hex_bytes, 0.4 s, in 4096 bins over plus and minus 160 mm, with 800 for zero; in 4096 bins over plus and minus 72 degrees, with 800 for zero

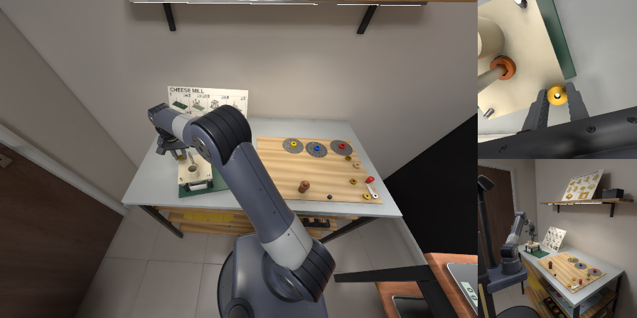R -260 557 452, 0 100 1, -99 0 -15, 27. Base. Camera 679, 0 78 62, 100 0 0

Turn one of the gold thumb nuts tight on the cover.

8028028047FF805D51D84800800800
